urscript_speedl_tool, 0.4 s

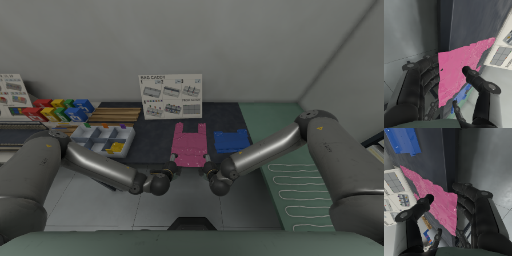R 72 664 316, -14 70 70, 1 70 -71, 38, tips 0 -39 145, 23 18 147, 0 17 147, -23 18 147. L -88 663 318, 14 70 70, 0 -71 71, 38, tips 0 39 145, 23 -19 147, 0 -17 147, -23 -17 146. Base. Head 0 49. Camera 1431, 0 75 66, 100 0 0

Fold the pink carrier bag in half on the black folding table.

speedl(in_tool([0.000, 0.000, 0.000, 0.00, 0.00, 0.00]), a=5) # right
rq_move(216) # right
set_thumb([0.000, 0.032, -0.001]) # right
set_index([0.000, -0.007, -0.001]) # right
set_middle([0.000, 0.000, 0.000]) # right
set_ring([0.000, -0.003, -0.001]) # right
speedl(in_tool([0.000, 0.002, -0.001, 0.00, 0.00, 0.00]), a=5) # left
rq_move(216) # left
set_thumb([0.000, -0.033, 0.001]) # left
set_index([0.000, 0.009, 0.000]) # left
set_middle([0.000, 0.000, 0.000]) # left
set_ring([0.000, 0.000, 0.000]) # left
set_base([0.000, 0.000, 0.000])
set_head([0.00, 0.00])
